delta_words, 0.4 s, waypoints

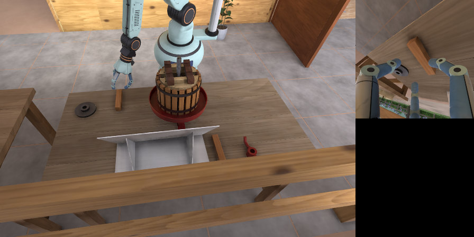R -318 712 843, -39 89 -22, 60 6 -80, 67, tips 0 -42 147, 36 21 147, -36 21 147. Base. Camera 809, 1 76 65, 100 -2 0

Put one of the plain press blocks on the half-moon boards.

R left 23 down 34 near 11 tipaway 14 tipright 18 close 1t500500500i500500500m500500500 B500500500
